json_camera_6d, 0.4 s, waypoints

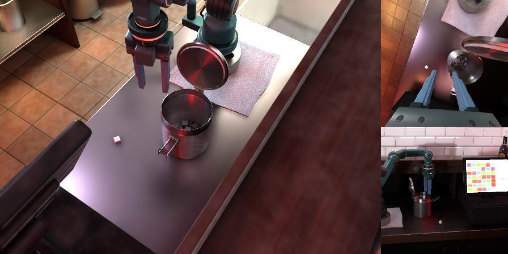R -78 -90 745, -3 55 83, 98 19 -10, 40. Camera 766, 3 -55 -83
{"arm": {"position": [-0.078, -0.090, 0.745], "rotation": [0.213, -0.812, 0.543, 0.977, 0.193, -0.095], "gripper": 0.040}}

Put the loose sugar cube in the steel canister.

{"arm": {"position": [-0.155, -0.021, 0.807], "rotation": [-0.331, -0.792, 0.513, 0.943, -0.256, 0.213], "gripper": 0.040}}
